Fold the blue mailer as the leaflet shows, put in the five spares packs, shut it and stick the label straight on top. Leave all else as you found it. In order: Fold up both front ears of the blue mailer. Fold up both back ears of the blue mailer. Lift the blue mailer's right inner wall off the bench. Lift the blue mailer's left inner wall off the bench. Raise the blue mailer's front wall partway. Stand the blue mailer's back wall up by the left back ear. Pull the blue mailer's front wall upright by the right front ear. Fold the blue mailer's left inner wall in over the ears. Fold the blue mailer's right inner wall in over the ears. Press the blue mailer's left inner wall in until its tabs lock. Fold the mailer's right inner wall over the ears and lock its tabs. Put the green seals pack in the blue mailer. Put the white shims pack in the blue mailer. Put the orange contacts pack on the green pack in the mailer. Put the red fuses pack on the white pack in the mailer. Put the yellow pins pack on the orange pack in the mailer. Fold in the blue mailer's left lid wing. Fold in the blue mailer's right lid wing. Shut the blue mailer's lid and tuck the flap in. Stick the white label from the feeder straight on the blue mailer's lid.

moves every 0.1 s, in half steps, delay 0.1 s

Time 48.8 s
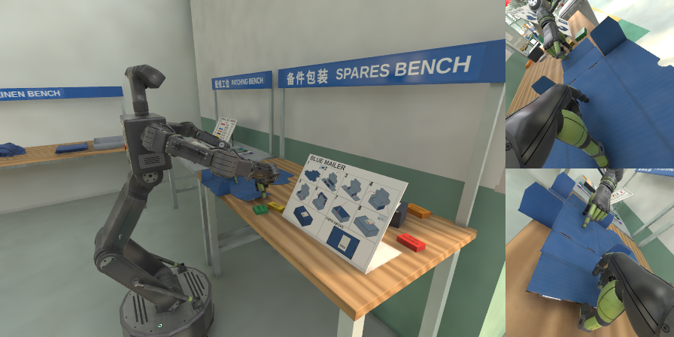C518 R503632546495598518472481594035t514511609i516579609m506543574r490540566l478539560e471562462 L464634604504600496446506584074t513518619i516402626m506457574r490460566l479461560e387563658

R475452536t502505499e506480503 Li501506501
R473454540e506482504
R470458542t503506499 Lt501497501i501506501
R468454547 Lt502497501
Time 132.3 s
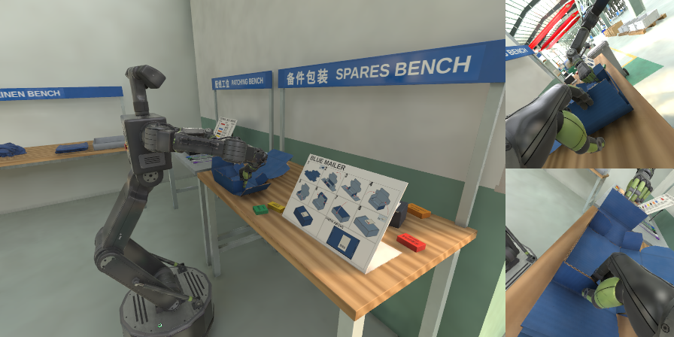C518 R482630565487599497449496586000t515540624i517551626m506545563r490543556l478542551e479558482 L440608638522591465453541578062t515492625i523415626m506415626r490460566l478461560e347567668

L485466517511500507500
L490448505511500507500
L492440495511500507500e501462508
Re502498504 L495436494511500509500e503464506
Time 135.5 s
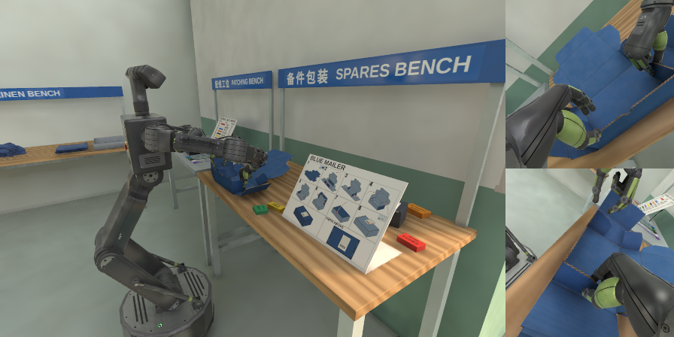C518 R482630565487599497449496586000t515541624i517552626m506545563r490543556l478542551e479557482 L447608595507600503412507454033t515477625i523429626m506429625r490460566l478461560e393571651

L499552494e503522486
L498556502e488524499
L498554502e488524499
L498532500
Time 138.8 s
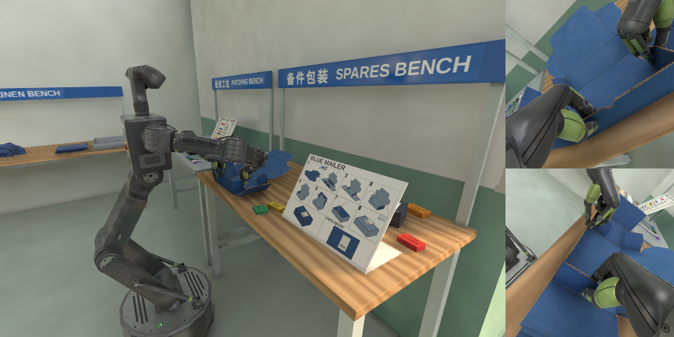C518 R482630565487599497449496586000t515539624i516553626m506545563r490543556l478542551e479557482 L447622594506600503414507449000t515462624i525451625m506450623r491460560l479460555e391577650

R498496498t500495500i500505500 L498510500
R498478498t500488500i498515500m500499505r500499502l500498504 Lm499511494r500499498l500499498
R498456500500500498500i498512499m500499504r500498506l500499503
R500436498505500492500t500495500i499507499m500499507r500499504l501498506
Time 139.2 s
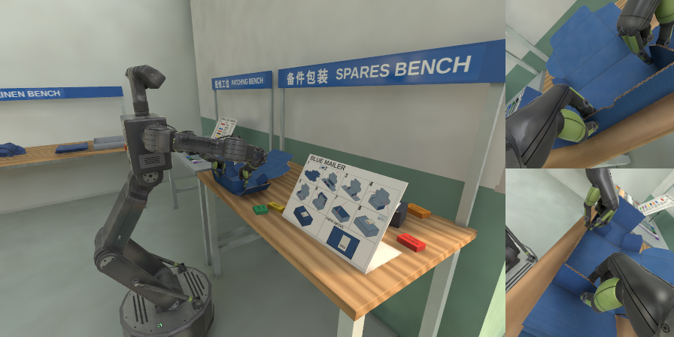C518 R482625565488599497449496586010t515529624i515564626m507544566r490542559l478540553e479555481 L447622594506600503414507449000t515463624i525451625m508450623r491460558l479460552e391577650

R508422499507500487500m500500504l501499503e496456472 Lm497509495r499499499l500499499
R525420508512502481500i500499500m500501504r500500502
R544428522514502477500m500501503l500500502
R567450536514502477500r500500502 Lt505468484i493517491m498510494r500499499
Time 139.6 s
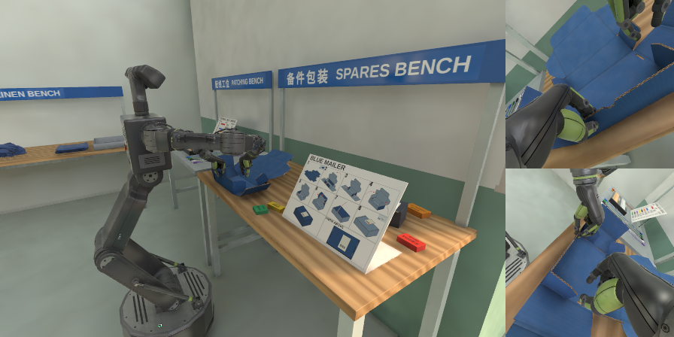C518 R488610567501600505449496586011t515529624i515565625m507544571r490541562l478539557e478548477 L447622594506600503414507449000t515463624i525451625m506450623r490459557l478459551e391577650

R578470547514500477500m500500502r500500502
R555488535509500485500r500500502l501500502e507498531
R527496516m500500501r500500502
Rm500499501 Lr500499499
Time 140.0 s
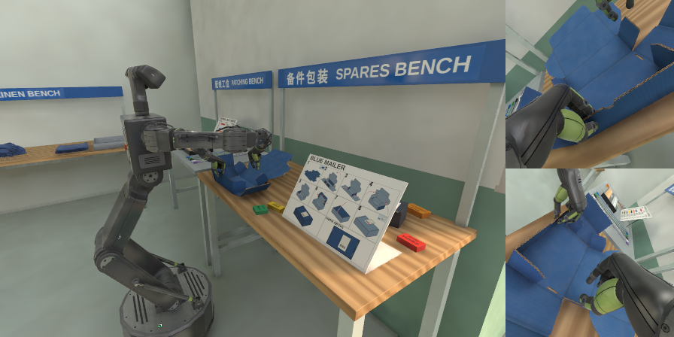C518 R501606574512599512449496586011t515529624i515565625m507544573r490541564l479539559e480547482 L447622593506600503414507449000t514463624i523451625m503450623r490458556l478459551e391577650

R500500502500500498500r500499501
hold
R498498500r500499501
hold
Rt500496501i500506502m499500505
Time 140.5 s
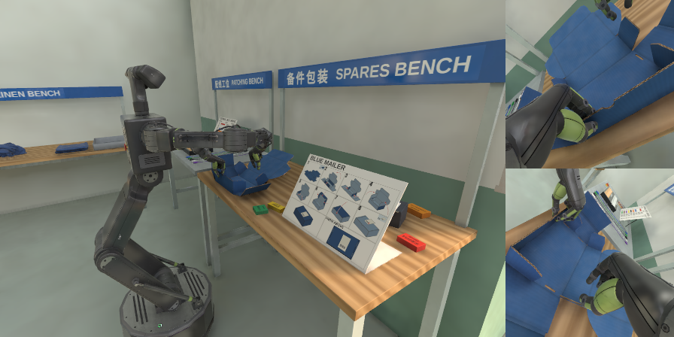C518 R501606574513598512449496586010t515529624i515565625m507543574r490540566l479539560e480547482 L447622593506600503414507449000t514463624i523451625m503450623r490457556l478459551e391577650

Rt500484503i500518503m498505523
Rt500470501i506532501m497525543
Rt500466498i506529498m500549544
Rt500474496i504521496m501557527
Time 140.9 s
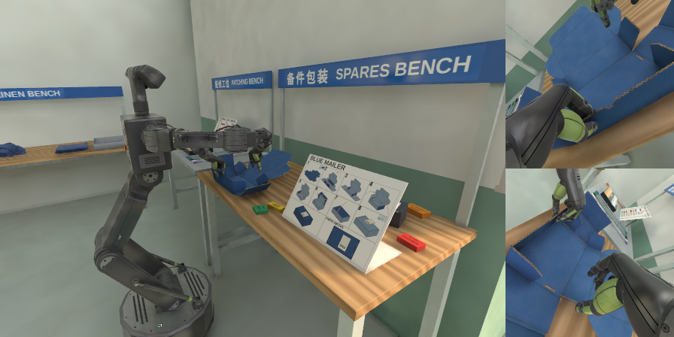C518 R501606574513598512449496586050t515508627i518590628m505555609r490540566l479539560e480547482 L447622593506600503414507449000t514463624i523451625m503450623r490457556l478459551e391577650

Ri504511497m501536508
Rm501519500
Lt505468485i495518491
R500502498t500505501i501492501m501494500
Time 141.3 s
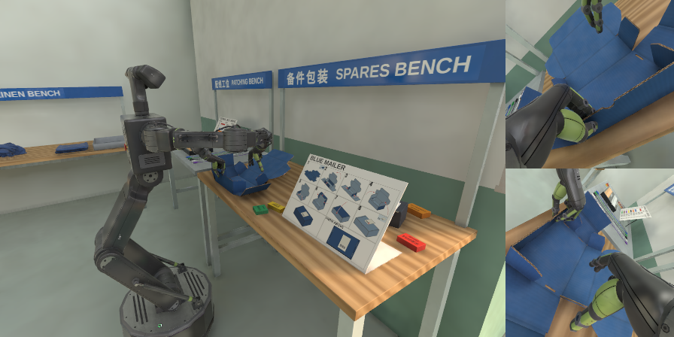C518 R501606574513598512449496586096t515488623i523606624m506604626r490540566l479539560e480547482 L447622593506600503414507449000t514463624i523451625m503450623r490457556l478459551e391577650

R507514487500502502500t500511501i500485501m500489500
R514528477t500515501i500486501m500489500
R512538481t500513500i500488500m500489500
R503540494498500500500t500512500i500488500m500488500
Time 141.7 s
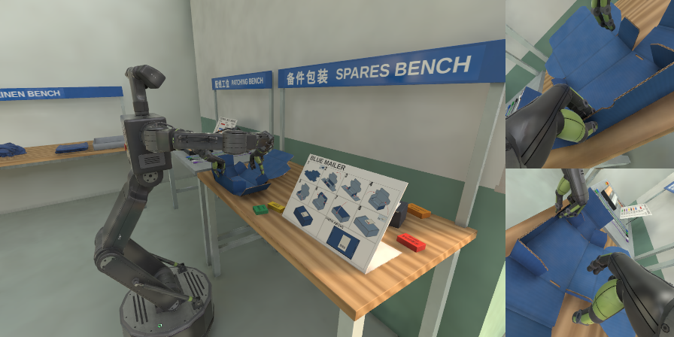C518 R503612570512599512450496586073t515503624i523589626m506592626r490540566l479539560e479550481 L447622593506600503414507449000t514463624i523451625m503450623r490457556l478459551e391577650

R498540502t500513500i500489500m500488500
R498538504500500500500t500513500i500489500m500488500
R498526502t500511500i500495500m500488500 Li495519490
R498512500t500503500i500495500m500494500
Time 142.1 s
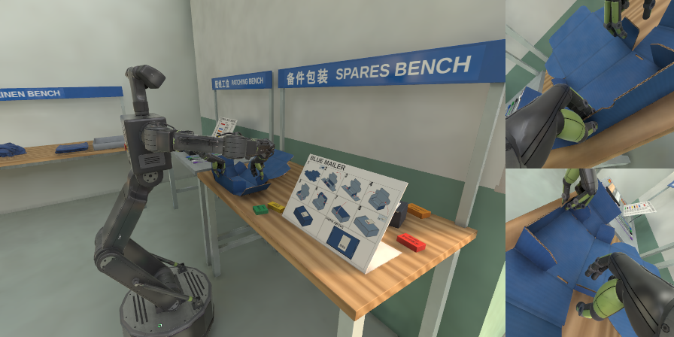C518 R503620571512599511450496586043t515518624i523576626m506576626r490540566l479539560e479554482 L447622593506600503414507449000t514463624i523451625m503450623r490457556l478459551e391577650

Rt500502500i500496500m500496500
Rt500499500i500499500
Rt501506499i500497499m500495499r500500499l500500499
R498498502t500503500i500499500m500499500r501500500l500499500
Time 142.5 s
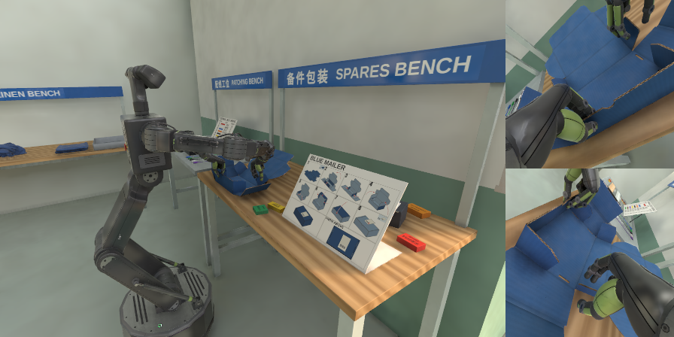C518 R503620570512599511450496586038t515519624i523573625m506572625r490540566l479539559e479555482 L447622593506600503414507449000t514463624i523451625m503450623r490457556l478459551e391577650

R497498506t500506499i500496499m500497499r500500499l500500499
R495498512t500500501i500500501m500502500r500500501l500500501
R493498515t500499500e503490512
R490498519500500498500i500501500e503492514
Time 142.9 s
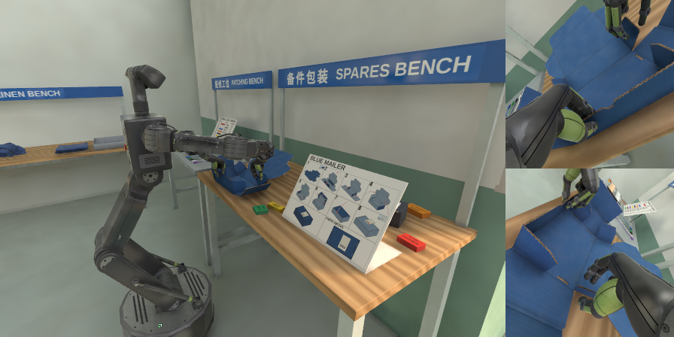C518 R503620572512599511450496586033t515523624i524571625m506571625r490540566l478539559e479555483 L447622593506600503414507449000t514463624i523451625m503450623r490457556l478459551e391577650

R490496523t500499500
R488498523
R488498521
R486496521
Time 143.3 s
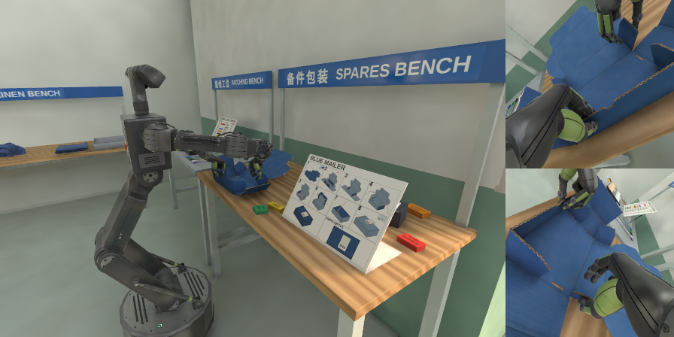C518 R501620577513599511450497586035t515521624i523572625m506572625r490540567l478539560e480554486 L447622593506600503414507449000t514463624i523451625m503450623r490457556l478459551e391577650

R486496521 Lt505468484i495520489m502510495
R486496521
R488498521
R488500521 Lm500507496
